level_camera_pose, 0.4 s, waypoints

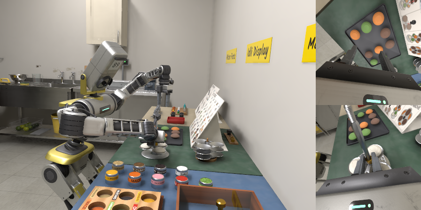R 4 370 1110, 17 49 85, 98 0 -20, 19. L 43 251 1477, 0 100 0, 64 0 -76, 66. Base. Camera 441, 1 17 98, 100 -4 0
R501593528517549585598500480019 L511563619500600500564500424066 B500500500

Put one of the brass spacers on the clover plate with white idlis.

R501593528517550585598500480040
